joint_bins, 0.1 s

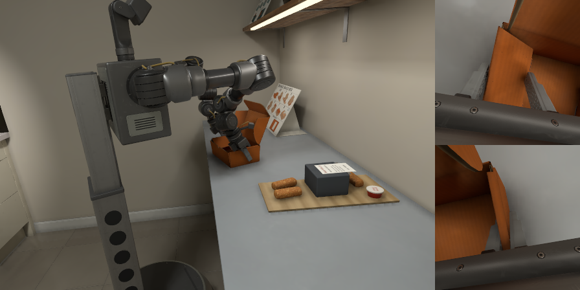R joints 93 6 -123 114 -69 -35 24, 497 -104 31, 46 -4 -89, -9 -100 0, 9. L joints 96 13 -120 118 -62 -37 8, 509 93 65, 49 -10 -87, -8 -99 7, 58. Torso joints 784. Base. Camera -139 -1092 490, 42 85 -31, 88 -46 -8

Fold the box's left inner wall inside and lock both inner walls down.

128 127 128 127 128 128 128 1 128 127 127 128 127 127 129 135 129 128 128 128
